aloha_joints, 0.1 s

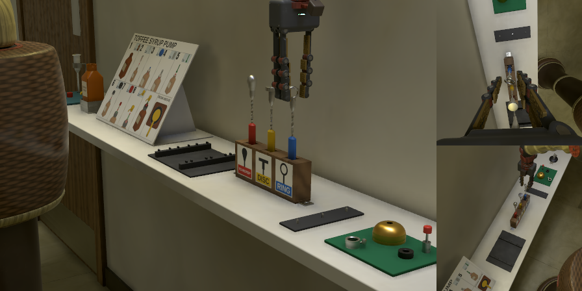R joints 51 31 30 74 0 45 -121, 449 -511 232, 0 0 -100, -94 34 -1, 38. Torso joints 427. Camera -668 -1382 482, 69 67 -25, 70 -72 -1
[0.886, 0.534, 0.523, 1.295, 0.002, 0.779, -2.116, 0.29, 0.427]

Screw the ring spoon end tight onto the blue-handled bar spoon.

[0.887, 0.536, 0.521, 1.293, 0.005, 0.784, -2.608, 0.00, 0.427]
